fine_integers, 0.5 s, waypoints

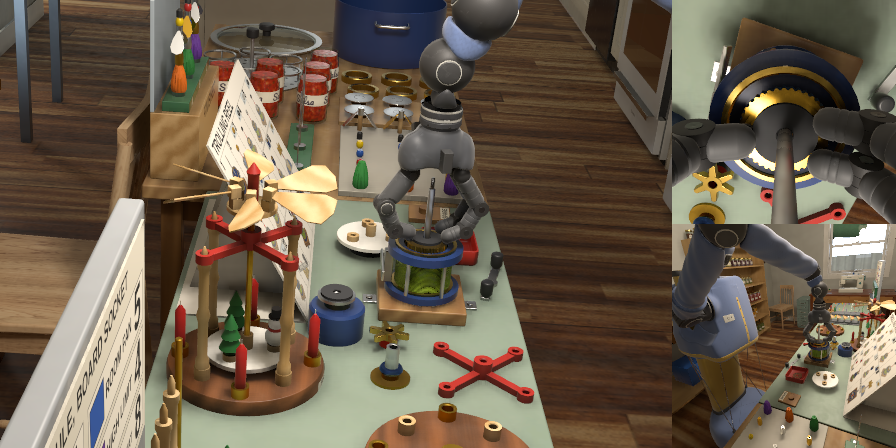R 659 87 112, 1 0 -100, -93 -36 -1, 35, tips 0 -30 159, 15 28 160, -15 27 161. Base. Camera 643 1600 807, 9 -91 -41, -99 -13 7
65924,8696,11203,-25907,17722,-95,3485,0,-2991,15878,1517,2770,16044,-1517,2718,16072,0,0,0

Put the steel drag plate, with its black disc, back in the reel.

67836,10645,23113,-22381,21910,-60,4893,0,-3690,15893,1517,3492,16044,-1517,3541,16072,-1,-3,0
